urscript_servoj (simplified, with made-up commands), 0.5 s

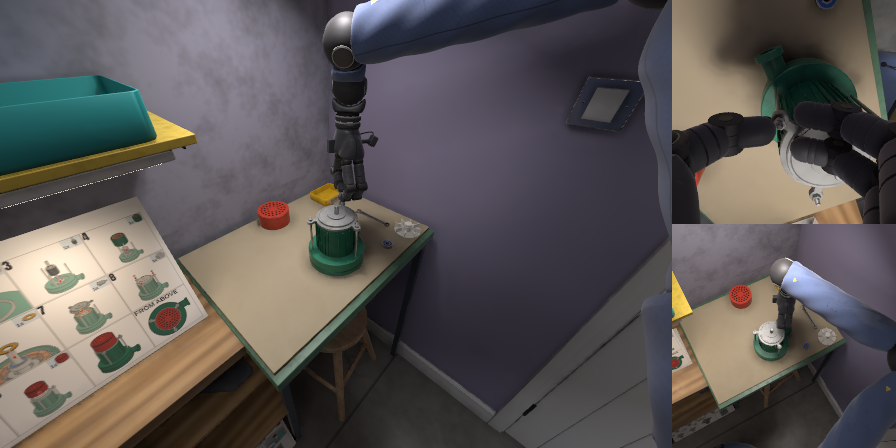R joints 129 27 -122 101 -71 37 -33, 746 -129 176, -9 4 -99, -97 -22 8, 12, tips 0 -18 159, 15 17 160, -15 16 160. Torso joints 524. Base. Head -8 36. Camera 142 -17 534, 80 -12 -59, -15 -99 0
servoj([2.2566, 0.4687, -2.1340, 1.7637, -1.2372, 0.6461, -0.5757])
rq_move(235)
set_thumb([0.000, -0.018, 0.159])
set_index([0.015, 0.017, 0.160])
set_middle([-0.015, 0.016, 0.160])
set_torso([0.524])
set_base([0.000, 0.000, 0.0000])
set_head([-0.1466, 0.6325])

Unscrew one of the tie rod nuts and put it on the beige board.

servoj([2.1927, 0.4919, -2.0352, 1.7371, -1.3415, 0.6160, 0.3707])
set_index([0.015, 0.016, 0.160])
set_base([0.000, 0.000, 0.0004])
set_head([-0.1451, 0.6319])
